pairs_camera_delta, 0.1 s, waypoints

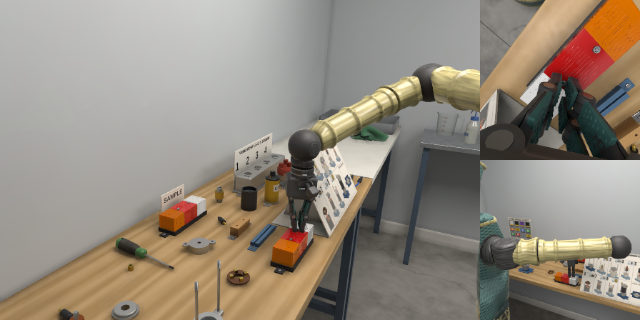R 166 181 1088, -3 95 31, -100 -4 1, 8. Camera 1435, 3 -95 -31

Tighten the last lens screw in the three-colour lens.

position x=+6 y=+3 z=-2 rotation rx=-1.0 ry=+25.3 rz=+7.7 grip=-1
